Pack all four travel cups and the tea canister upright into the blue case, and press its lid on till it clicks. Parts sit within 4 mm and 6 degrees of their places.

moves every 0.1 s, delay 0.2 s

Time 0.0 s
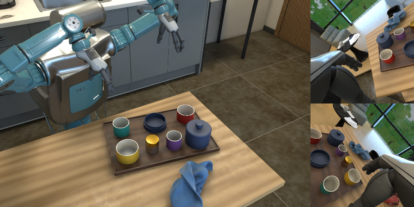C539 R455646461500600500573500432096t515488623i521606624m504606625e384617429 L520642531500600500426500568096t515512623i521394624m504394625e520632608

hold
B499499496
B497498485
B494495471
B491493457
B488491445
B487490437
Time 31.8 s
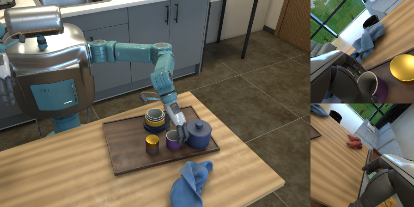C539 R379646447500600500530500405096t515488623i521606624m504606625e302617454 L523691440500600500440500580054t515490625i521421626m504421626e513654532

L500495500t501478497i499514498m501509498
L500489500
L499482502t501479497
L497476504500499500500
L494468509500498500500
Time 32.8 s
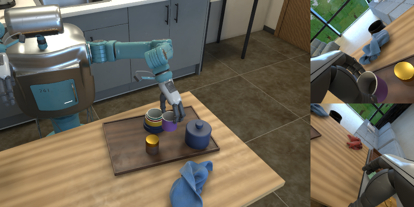C539 R379646447500600500530500405096t515488623i521606624m504606625e302617454 L517670451501600500436501577052t515489624i521421625m504422625e513649537

L476499538500497501500
L480505532
L487509520501499500500
L493511510
L497508504
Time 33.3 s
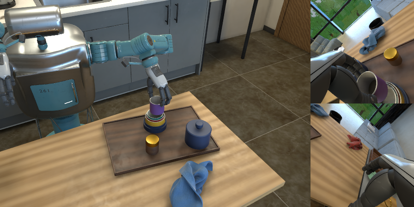C539 R379646447500600500531500405096t515488623i521606624m504606625e302617454 L506670468501600499434501575052t515489624i521421625m504422625e514651550

L499503501501500501500
hold
hold
L500503500
L501506500500500501500
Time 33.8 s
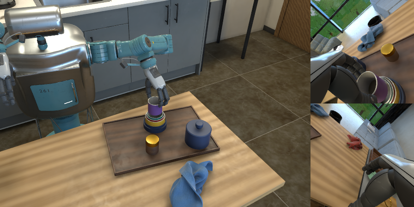C539 R379646447500600500530500405096t515488623i521606624m504606625e302617454 L505672469500600500433500575052t515489624i521421625m504422625e514651551

L501508500
L500509500
L500513500
L500517500
L500519499
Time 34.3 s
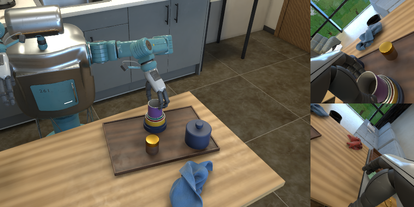C539 R379646447500600500530500405096t515488623i521606624m504606625e302617454 L505676469499600500433499575052t515489624i521421625m504422625e514653552

L500519499
L501515499
L500510500
L500505500
hold
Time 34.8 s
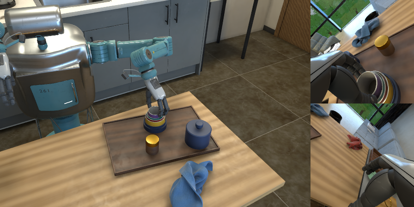C539 R379646447500600500530500405096t515488623i521606624m504606625e302617454 L505685469499600500433499575052t515489624i521421625m504422625e514655554

hold
L500500500t501489499i500507499m500504499
Lt499500500i500500501m500500501
Lt500501500i500499500m500499500
L500499499t500501500i500498500m500498500
L500495498t500501500i500498500m500498500
L500490497t500502500i500497500m500497500
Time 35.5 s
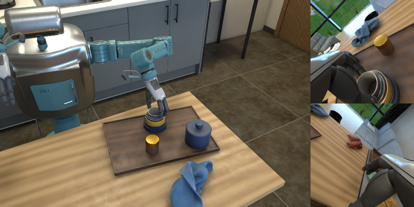C539 R379646447500600500530500405096t515488623i521606624m504606625e302617454 L505685469499600500433499575056t515491624i521420626m504421625e514655554

L499487490t500507500i500492500m500490500
L498487481t500505500i500492500
L497491468e499488469
L497495458
L497499453500500499500
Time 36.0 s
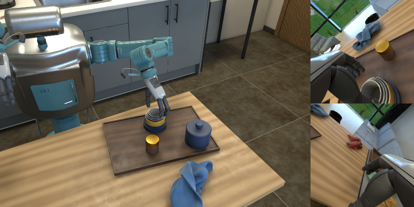C539 R379646447500600500530500405096t515488623i521606624m504606625e302617454 L505680463499600500434499575070t515496624i521411626m504411625e514652545

L496504452
L496506455499500499500
L497507462
L498509475
L499509487
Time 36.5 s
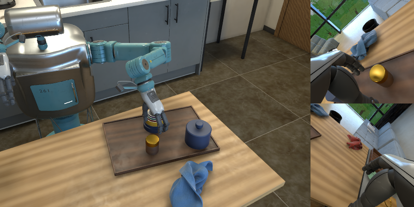C539 R379646447500600500530500405096t515488623i521606624m504606625e302617454 L503680439500600501434499575071t515497624i521410626m504410625e509649523

L500506495
hold
hold
hold
L500506500t500494500i500504500m500505500
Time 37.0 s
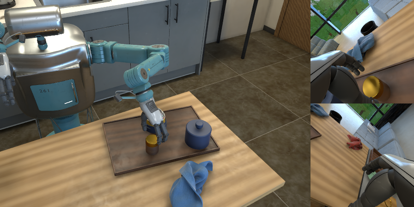C539 R379646447500600500530500405096t515488623i521606624m504606625e302617454 L502684433500600500433500575071t515497624i521410626m504410625e509650520

L500513500e501501502
L500514500t500495500i500504500m500505500
L500511500t500495500i500504500m500505500
L500507500t500496500i500504500m500505500
Lt500496500i500504500m500505500
